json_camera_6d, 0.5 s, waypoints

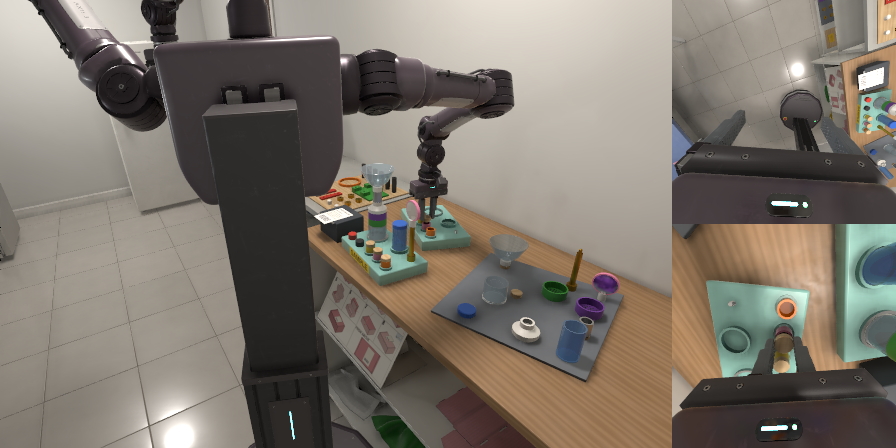R 295 -28 1311, 4 90 44, -96 17 -25, 26. L -444 -360 1124, 5 90 44, 99 -10 9, 110. Base. Camera 662, -5 -90 -44
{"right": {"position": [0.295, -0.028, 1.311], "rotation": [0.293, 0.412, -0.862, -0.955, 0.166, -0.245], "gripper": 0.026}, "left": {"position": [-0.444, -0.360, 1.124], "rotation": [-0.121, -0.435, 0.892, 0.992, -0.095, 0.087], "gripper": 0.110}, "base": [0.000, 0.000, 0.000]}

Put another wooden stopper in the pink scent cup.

{"right": {"position": [0.296, -0.013, 1.318], "rotation": [0.294, 0.415, -0.861, -0.955, 0.167, -0.246], "gripper": 0.000}, "left": {"position": [-0.444, -0.359, 1.124], "rotation": [-0.120, -0.435, 0.892, 0.992, -0.096, 0.087], "gripper": 0.110}, "base": [0.000, 0.000, 0.000]}
